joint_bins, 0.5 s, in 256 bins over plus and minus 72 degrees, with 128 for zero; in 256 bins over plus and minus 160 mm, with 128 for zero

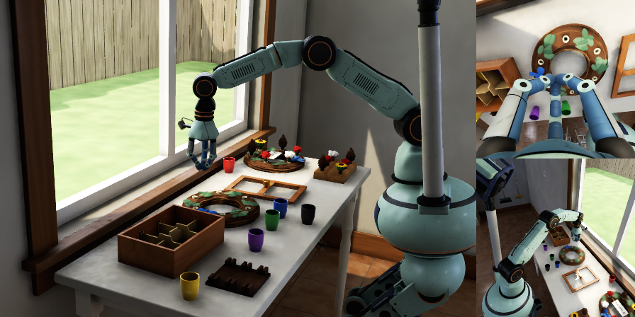R joints -20 43 63 -3 65 157, 578 216 161, 0 0 -100, -71 -70 -1, 2, tips 0 -10 147, 8 4 147, -7 4 147. Torso joints 241. Base. Camera -87 1763 716, 32 -90 -30, -94 -35 4

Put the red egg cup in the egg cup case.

147 124 134 131 125 54 116 128 112 127 142 137 128 113 136 127 128 128 128 128
